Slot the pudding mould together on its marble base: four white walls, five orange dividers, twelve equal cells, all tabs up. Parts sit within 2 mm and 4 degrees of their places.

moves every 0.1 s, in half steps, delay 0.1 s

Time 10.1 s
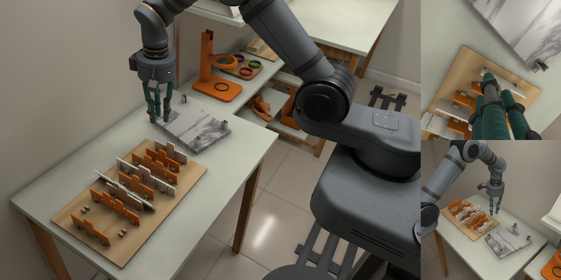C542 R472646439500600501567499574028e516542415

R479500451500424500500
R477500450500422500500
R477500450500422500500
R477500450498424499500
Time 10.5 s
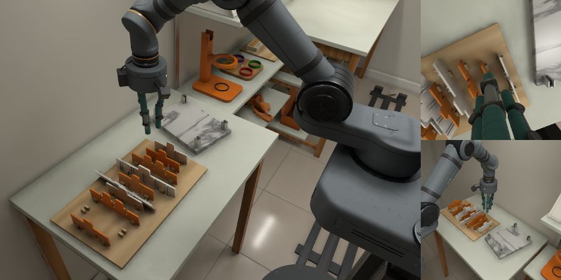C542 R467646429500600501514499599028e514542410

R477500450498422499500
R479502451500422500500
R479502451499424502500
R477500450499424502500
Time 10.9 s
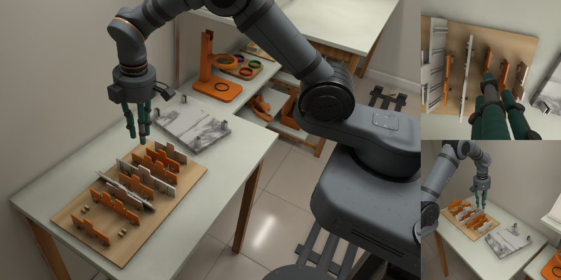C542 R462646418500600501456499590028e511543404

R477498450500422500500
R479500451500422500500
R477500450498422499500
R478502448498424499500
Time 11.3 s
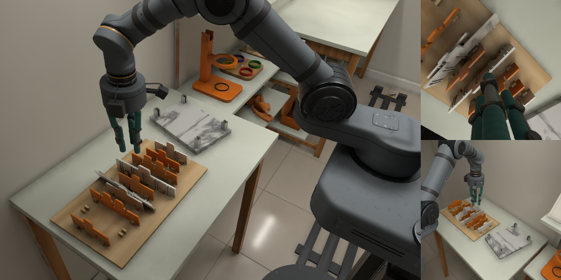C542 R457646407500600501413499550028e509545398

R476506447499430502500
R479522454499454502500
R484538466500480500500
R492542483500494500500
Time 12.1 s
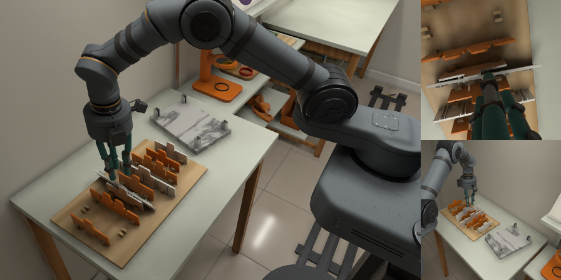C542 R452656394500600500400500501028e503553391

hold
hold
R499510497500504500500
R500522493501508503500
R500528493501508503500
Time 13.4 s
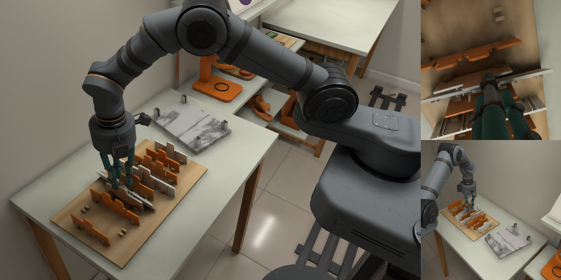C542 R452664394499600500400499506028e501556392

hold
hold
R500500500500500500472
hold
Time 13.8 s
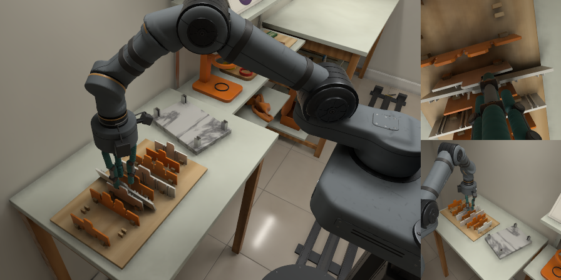C542 R453664395499600500400499506028e501556392

hold
hold
hold
hold
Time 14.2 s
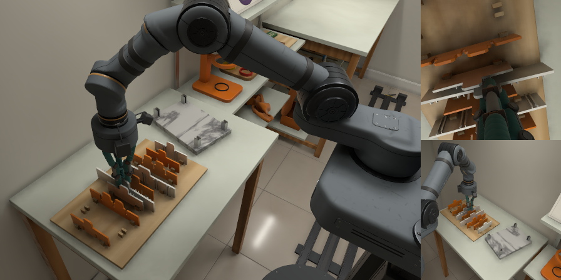C542 R453664395499600500400499506011e501556392

hold
hold
hold
hold
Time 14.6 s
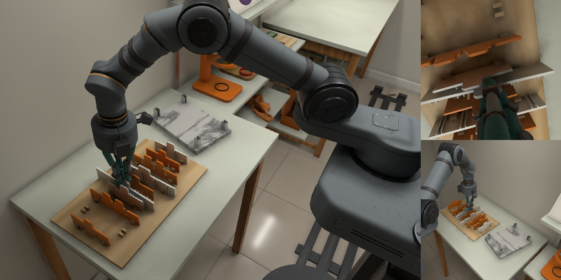C542 R453665395499600500400499506010e501556392

R500480500
R501458498
R501438498
R503430499
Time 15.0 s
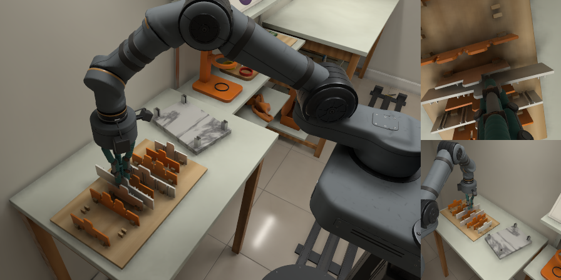C542 R453662395498600500400498506010e503553392

R503426507
R507430519
R519446545501502498500
R531468574501504498500
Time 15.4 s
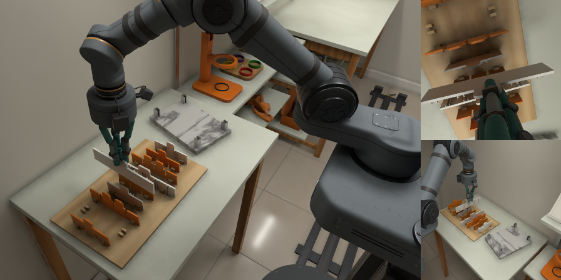C542 R454645396498600500400498506010e508545393

R538488590498508499500
R538496593498508499500
R538500593500508500500
R540500594501508498500
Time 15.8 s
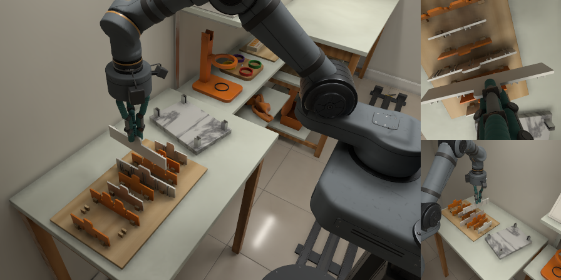C542 R461640414499600500401499510010e514541404

R540498594501508498500
R538498593500510500500
R539500596500510500500
R540500594500508500500
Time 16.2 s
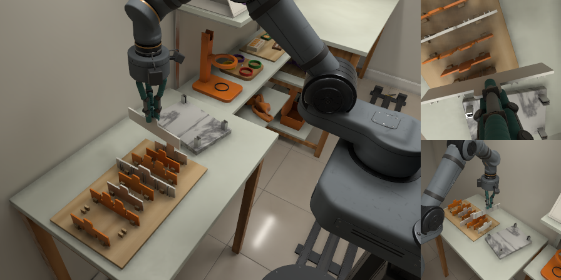C542 R470640435499600500401499517010e520540416

R538500593502508501500
R537502592502508501500
R533510582503506499500
R526522564501504498500
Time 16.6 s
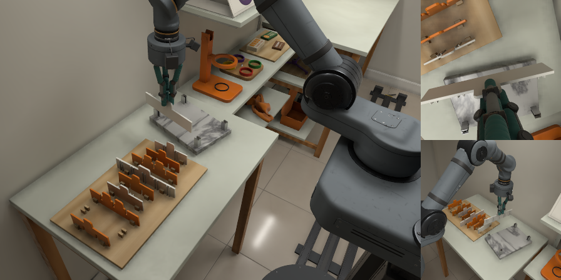C542 R479640455499600501403498523010e525541428

R514528535
R506528513
R502516501502500501500
hold
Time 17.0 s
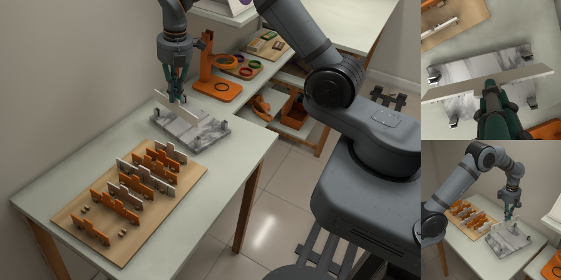C542 R483646464499600501403499525010e526545434

hold
hold
hold
R493504484
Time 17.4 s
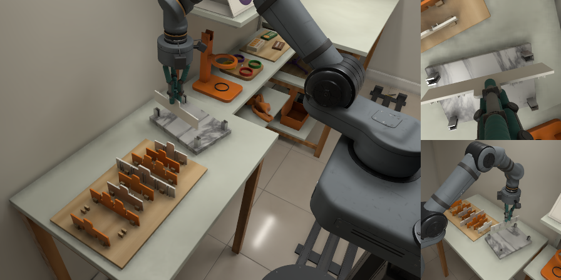C542 R483646464499600501403499525010e526545434

R489506472497500501500
R487506468
R490504475
R495504485
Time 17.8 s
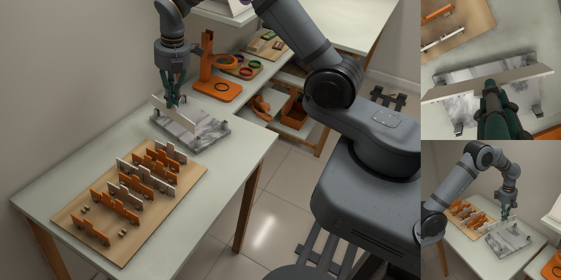C542 R480648459499600500403499525010e525545432

hold
hold
hold
hold
R489498491
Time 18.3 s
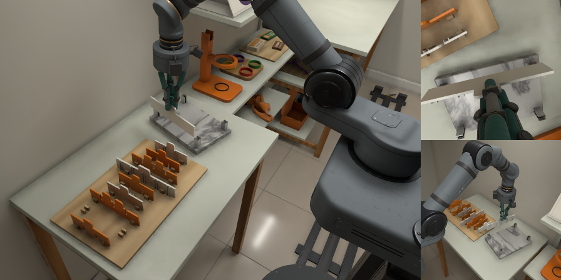C542 R480648458499600500403499525010e524544431

R481500481
R479500477501500498500
R480500483
R489500491
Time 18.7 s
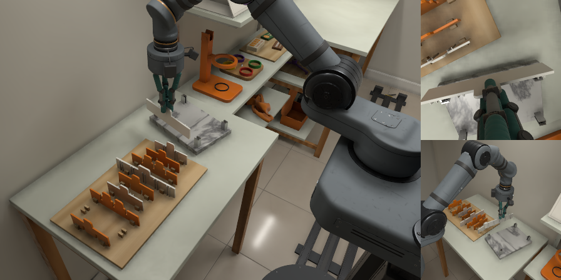C542 R476648454499600500403499525010e522545429

hold
hold
R500498500
hold
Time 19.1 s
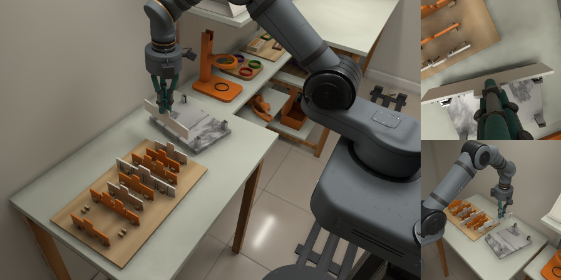C542 R476648453499600500403499525010e521546428

hold
hold
R510502511
R520504524
R526504533
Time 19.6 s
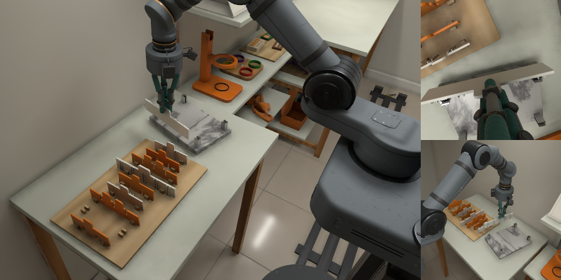C542 R477648455499600501403499525010e521546429

R528502534502498501500
R525502528
R520502520
R511502512
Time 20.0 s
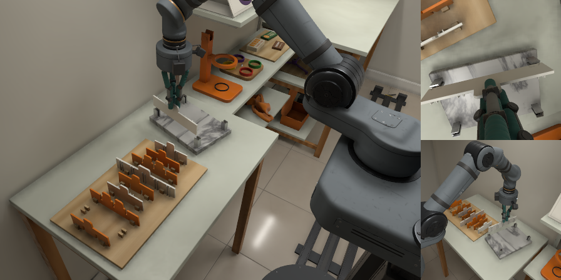C542 R482649461499600501403498524010e525545433

R502500504
hold
hold
hold
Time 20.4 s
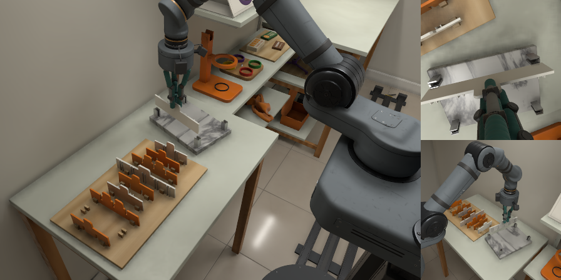C542 R483649462499600501403499524010e526545434

hold
R492498490
R487496480
R486496477499500497500
R488496481
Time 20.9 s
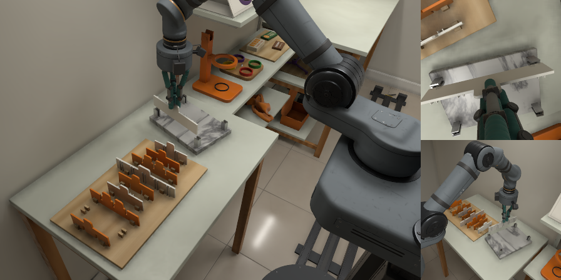C542 R482649460499600501403499524010e525544432

R492498490
hold
hold
hold
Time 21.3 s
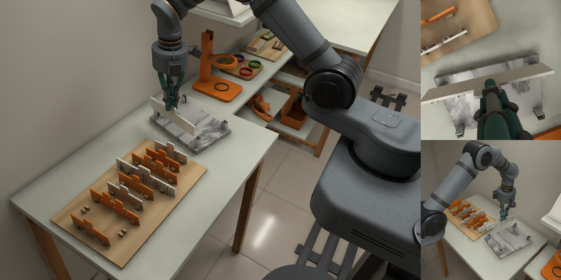C542 R480648458500600501403500524010e523545431

hold
R507502511499502502500
R513504520
R517504522
R514502518502500501500
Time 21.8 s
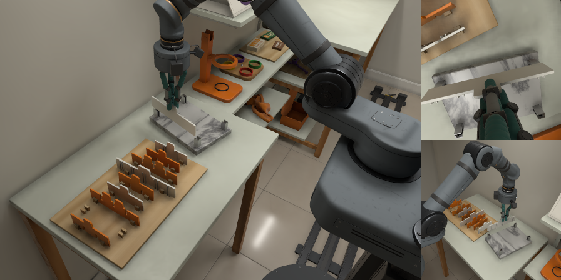C542 R481649460499600500403499525010e525545432

hold
R501500503
R500500500
hold
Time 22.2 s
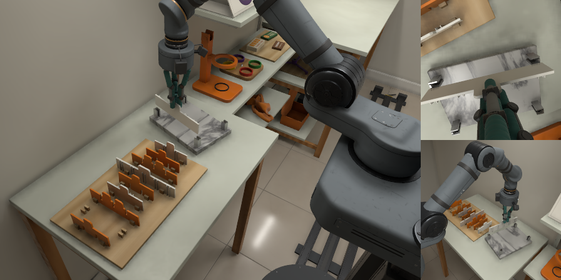C542 R483649462499600501403498525010e526545434

hold
R501512498
R501524498
R500528500501500498500
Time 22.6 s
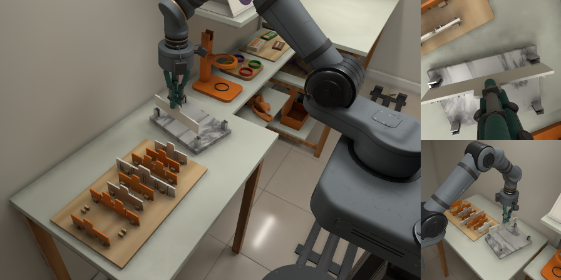C542 R483650462499600501403499525010e526545434

R500524500
R500522500500500500500
R502522501
R502524501
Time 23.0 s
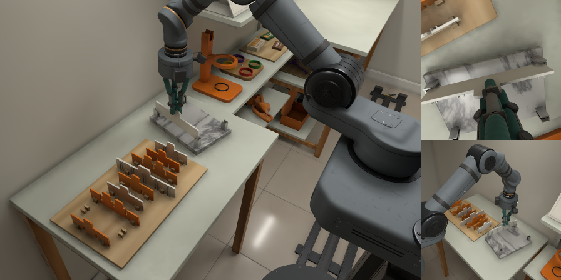C542 R483656462500600501403499525010e524548435

R500526500
R500522500
R500516500
hold
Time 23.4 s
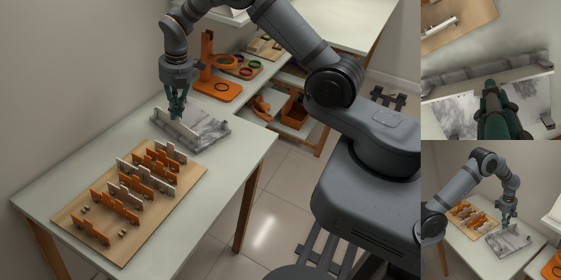C542 R483661462499600501403499525010e522551436

hold
R500504500500500500510
R500504500500500500509
hold
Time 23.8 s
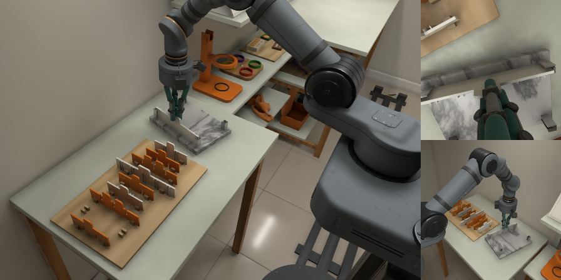C542 R483662462499600501403499525010e522551436

hold
R500498500
hold
hold
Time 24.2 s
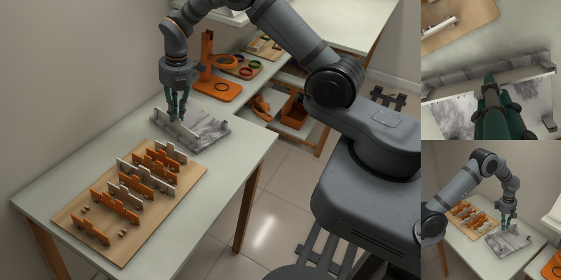C542 R483662462499600501403499525019e522551436

hold
R500482500
R499462497
R496454483500508500500
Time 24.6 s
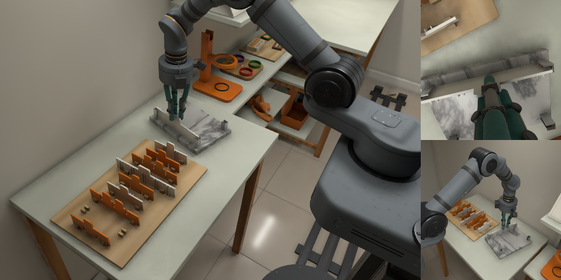C542 R483659462499600501403499525019e522551436

R491458466500520500500
R486474455498544499500
R485492453499566497509
R485500453499574497500
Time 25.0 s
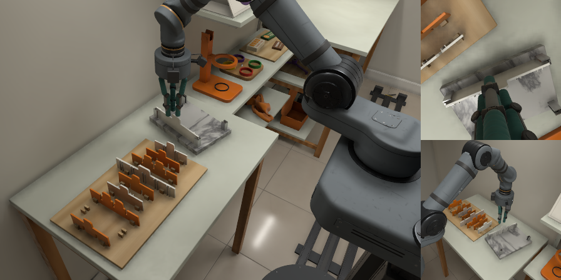C542 R481652455499600501412499547019e523545430

R486502451500576500500
R485500453500578500500
R485500453500578500500
R485500453498576499500
